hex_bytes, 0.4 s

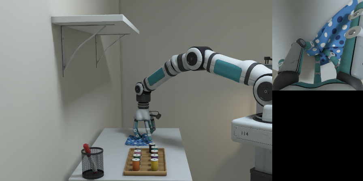R 31 444 1690, -1 100 0, -100 -1 7, 33, tips 0 -21 146, 113 -37 129, 16 21 146, -16 21 146, -113 -36 129. Camera 1410, 0 12 99, 100 2 0

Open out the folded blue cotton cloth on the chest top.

8057FB800800800800DE080083C8008008008007EC7E28028177E3801800800800
